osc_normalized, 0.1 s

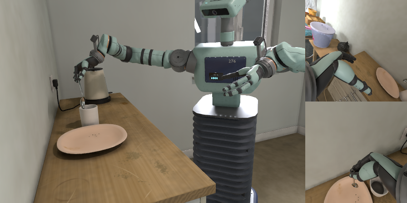R 570 -494 1086, 74 27 -61, 12 -95 -28, 0, tips 13 32 105, 18 41 105, 4 44 105. L 517 54 1075, 9 -94 -33, -95 -18 25, 81, tips 13 10 103, 18 -89 104, 3 -89 105. Camera 1203 136 1204, -87 -42 -26, -43 90 -5

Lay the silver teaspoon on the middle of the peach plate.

[0.031, 0.040, -0.006, -0.011, -0.024, -0.062, 0.99, 0.000, 0.000, 0.000, 0.000, 0.000, 0.000, -0.002, -0.008, -0.001, 0.001, 0.003, 0.000, 0.000, 0.000, 0.000, -1.00, 0.000, 0.000, 0.000, 0.000, 0.000, 0.000, 0.000, 0.000, 0.000]
